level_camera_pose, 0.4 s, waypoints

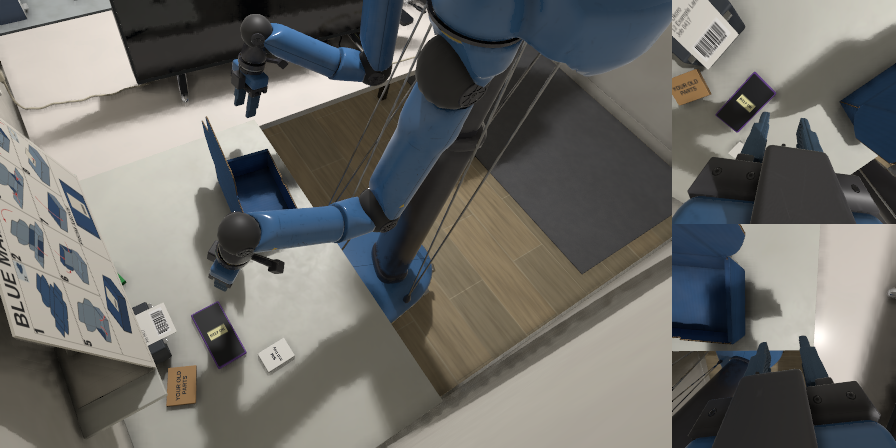R -145 934 922, -16 98 -14, -65 0 76, 42. L -134 936 420, -19 98 8, 37 0 93, 41. Base. Camera 1877, 9 85 52, 99 -11 0
R464734480484598486435500576042 L467734355481598508537500593041 B500500500

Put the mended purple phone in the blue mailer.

R464734481 B532526459
